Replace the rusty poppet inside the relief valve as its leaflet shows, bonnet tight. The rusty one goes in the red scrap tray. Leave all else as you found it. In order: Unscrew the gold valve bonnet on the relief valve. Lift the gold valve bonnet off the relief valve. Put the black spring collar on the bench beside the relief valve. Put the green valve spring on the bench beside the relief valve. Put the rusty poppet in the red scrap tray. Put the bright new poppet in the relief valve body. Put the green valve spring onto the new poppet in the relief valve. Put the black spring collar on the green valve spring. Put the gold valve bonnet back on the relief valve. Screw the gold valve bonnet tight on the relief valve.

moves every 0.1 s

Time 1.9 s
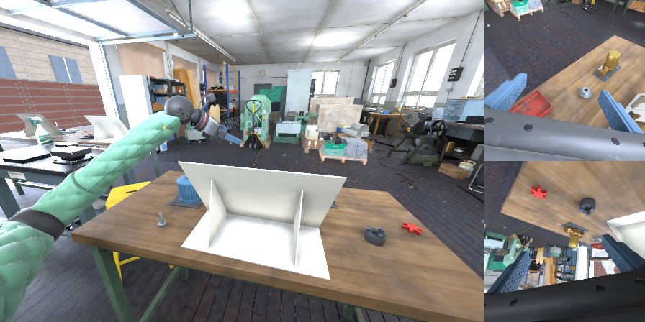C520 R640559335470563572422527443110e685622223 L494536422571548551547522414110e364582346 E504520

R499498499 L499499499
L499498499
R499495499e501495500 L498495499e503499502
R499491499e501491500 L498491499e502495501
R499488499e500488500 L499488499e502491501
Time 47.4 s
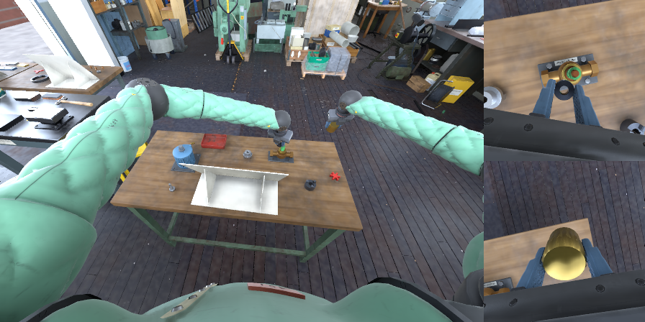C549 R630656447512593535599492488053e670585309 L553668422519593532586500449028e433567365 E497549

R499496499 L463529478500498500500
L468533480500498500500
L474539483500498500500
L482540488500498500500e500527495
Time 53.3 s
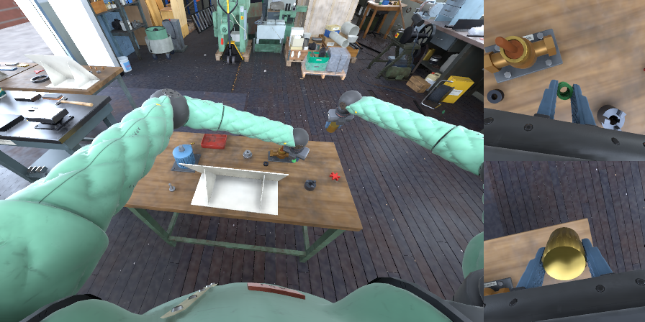C549 R630656447512593535599492488053e669585310 L574679404522593530580500440021e447575364 E497549

L502540490500503500500e517529493
L501531494500502499500e515525494
L499521498e513521495
L499513498
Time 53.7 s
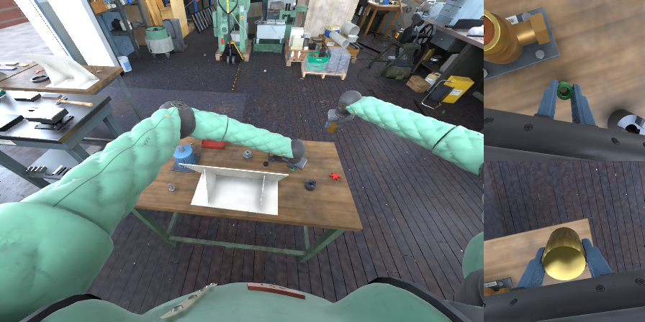C549 R630656447512593535599492488053e670585309 L575692403523593529579500439021e450583362 E497549

L498506499
hold
L499499498
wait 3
L499499499500500500521
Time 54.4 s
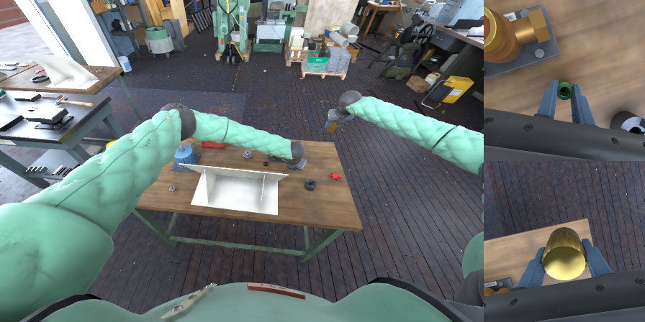C549 R630657447512593535599492488053e670585310 L575694403523593529579500439021e451585362 E497549

hold
hold
hold
L499496498
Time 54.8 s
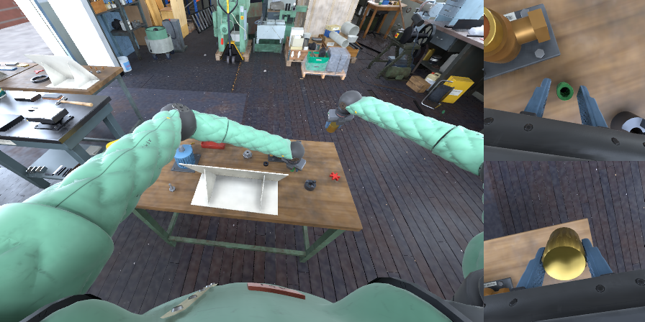C549 R630657447512593535599492488053e670585310 L575694403523593529579500439042e451585362 E497549

L499489498
L499481499
L499472499
L498466500500499500500
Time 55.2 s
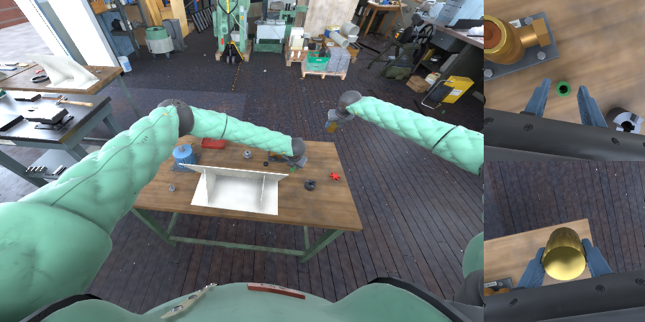C549 R630657447512593535599492488053e670585309 L575687403523593529579500439042e449581363 E497549

L496458504500498500500
L493454510500497500500e498477504
L489458520500497500500
L483466529500496500500
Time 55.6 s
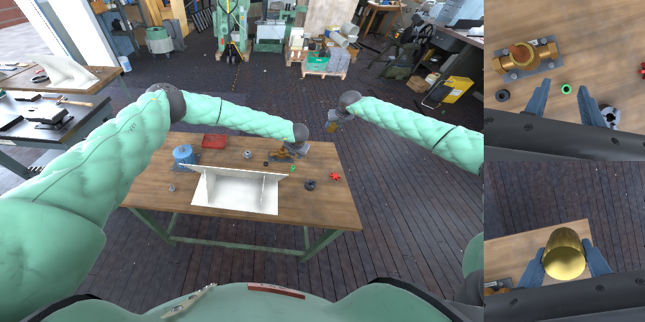C549 R630657447512593535599492488053e670585310 L572669408522593530581500442042e445570365 E497549

L478477537500496500500
L478489539501497500500
L481504532501497500500
L486515524500497500500
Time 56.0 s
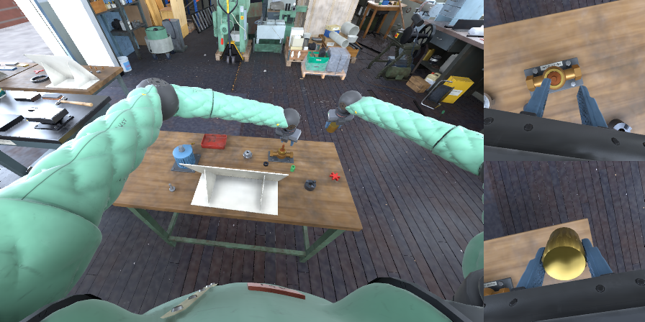C549 R630657447512593535599492488053e670586310 L564665424520593532584500446042e440568365 E497549

L493520511
L497520503
L499518498e514517497
L499515498
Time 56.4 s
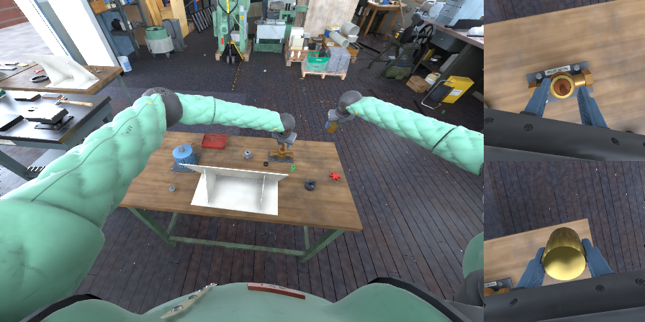C549 R630657447512593535599492488053e670585309 L562674427520593532585500447042e442574364 E497549

L499507499
hold
hold
L499498498
hold
